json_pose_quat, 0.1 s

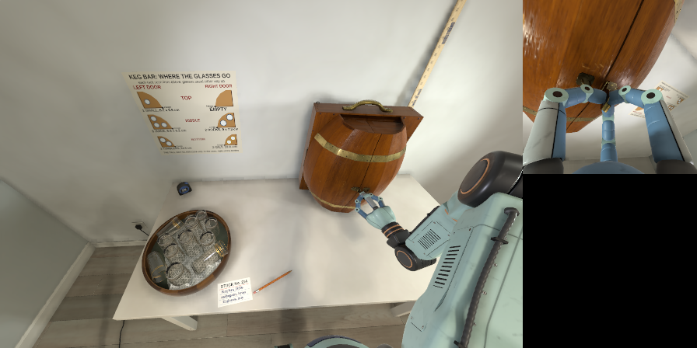R 501 -221 233, 98 22 0, -22 98 0, 0, tips 0 -14 131, 5 0 133, -5 0 132. Base. Head -3 43. Camera 54 205 784, 73 -4 -68, -5 -100 0
{"arm": {"position": [0.501, -0.221, 0.233], "rotation": [0.702, -0.077, 0.703, 0.076], "gripper": 0.000, "thumb": [0.000, -0.014, 0.131], "index": [0.005, 0.000, 0.133], "middle": [-0.005, 0.000, 0.132]}, "base": [0.000, 0.000, 0.000], "head": [-0.050, 0.749]}

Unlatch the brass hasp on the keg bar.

{"arm": {"position": [0.494, -0.211, 0.234], "rotation": [0.703, -0.081, 0.703, 0.078], "gripper": 0.007, "thumb": [0.000, -0.002, 0.122], "index": [-0.015, -0.008, 0.114], "middle": [0.014, -0.008, 0.114]}}
